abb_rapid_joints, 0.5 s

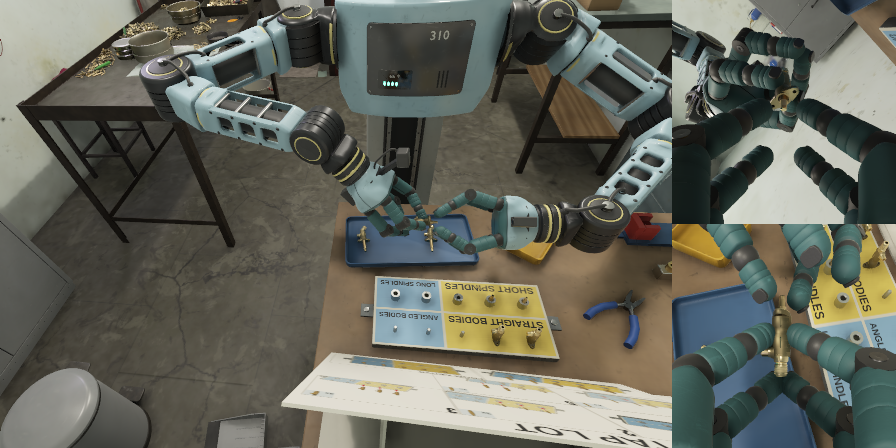R joints 86 53 -91 125 -89 42 -102, 420 -7 101, 17 70 -70, 98 -19 5, 5, tips 19 -12 131, 19 9 130, -19 3 129, -19 -6 129. L joints 49 57 -65 105 -23 47 36, 438 40 131, -2 -100 -5, 76 2 -65, 14, tips 19 15 131, 19 -15 131, -19 -15 131, -19 15 131. Torso joints 634. Base. Camera 845 -66 567, -67 -11 -74, -10 99 -6
T_ROB_R: MoveAbsJ [85.7,53.5,-90.6,124.7,-89.3,42.4,-101.5], vmax, fine, tool0;
T_ROB_R: g_MoveTo 4.5;
T_ROB_R: Set_thumb [18.6,-11.8,131.2];
T_ROB_R: Set_index [18.6,8.9,129.7];
T_ROB_R: Set_middle [-18.6,3.4,129.1];
T_ROB_R: Set_ring [-18.6,-6.2,129.1];
T_ROB_L: MoveAbsJ [49.3,57.2,-65.4,105.3,-22.5,46.8,36.3], vmax, fine, tool0;
T_ROB_L: g_MoveTo 14.3;
T_ROB_L: Set_thumb [18.8,15.4,131.0];
T_ROB_L: Set_index [18.6,-15.2,131.1];
T_ROB_L: Set_middle [-18.6,-15.1,131.3];
T_ROB_L: Set_ring [-18.6,15.0,131.1];
Set_torso [633.8];
Set_base [0.0,0.0,0.0];

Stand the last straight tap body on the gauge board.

T_ROB_R: g_MoveTo 0.0;
T_ROB_R: Set_thumb [18.5,12.2,118.2];
T_ROB_R: Set_index [19.6,-25.1,104.7];
T_ROB_R: Set_middle [-18.6,-26.4,106.5];
T_ROB_R: Set_ring [-18.6,23.3,107.6];
T_ROB_L: MoveAbsJ [49.2,56.7,-65.6,105.3,-22.8,46.4,36.3], vmax, fine, tool0;
T_ROB_L: g_MoveTo 12.9;
T_ROB_L: Set_thumb [18.8,12.8,131.1];
T_ROB_L: Set_index [18.6,-12.7,131.1];
T_ROB_L: Set_middle [-18.6,-12.1,131.4];
T_ROB_L: Set_ring [-18.6,12.5,131.1];
